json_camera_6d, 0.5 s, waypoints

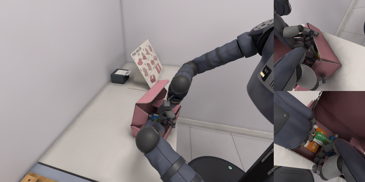R 155 158 616, 38 87 30, -71 7 70, 6, tips 16 31 124, 22 51 124, 8 53 125, -13 52 123, -27 51 109. L 64 212 580, -20 63 75, -58 54 -61, 23, tips 16 -29 123, 21 -68 126, 4 -66 125, -12 -62 122, -28 -62 109. Base. Camera 543, -4 -83 -56
{"right": {"position": [0.155, 0.158, 0.616], "rotation": [-0.588, 0.484, -0.648, -0.712, 0.071, 0.699], "gripper": 0.006, "thumb": [0.016, 0.031, 0.124], "index": [0.022, 0.051, 0.124], "middle": [0.008, 0.053, 0.125], "ring": [-0.013, 0.052, 0.123], "little": [-0.027, 0.051, 0.109]}, "left": {"position": [0.064, 0.212, 0.580], "rotation": [0.792, 0.558, -0.249, -0.575, 0.544, -0.611], "gripper": 0.023, "thumb": [0.016, -0.029, 0.123], "index": [0.021, -0.068, 0.126], "middle": [0.004, -0.066, 0.125], "ring": [-0.012, -0.062, 0.122], "little": [-0.028, -0.062, 0.109]}, "base": [0.000, 0.000, 0.000]}

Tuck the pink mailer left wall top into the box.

{"right": {"position": [0.172, 0.097, 0.562], "rotation": [-0.432, 0.523, -0.735, -0.882, -0.075, 0.465], "gripper": 0.042, "thumb": [0.015, 0.018, 0.124], "index": [0.022, 0.075, 0.125], "middle": [0.006, 0.075, 0.125], "ring": [-0.012, 0.075, 0.122], "little": [-0.027, 0.073, 0.109]}, "left": {"position": [0.061, 0.223, 0.584], "rotation": [0.795, 0.551, -0.254, -0.571, 0.538, -0.620], "gripper": 0.007, "thumb": [0.016, -0.037, 0.122], "index": [0.021, -0.060, 0.124], "middle": [0.004, -0.064, 0.125], "ring": [-0.013, -0.062, 0.121], "little": [-0.027, -0.063, 0.109]}, "base": [0.000, 0.000, 0.001]}
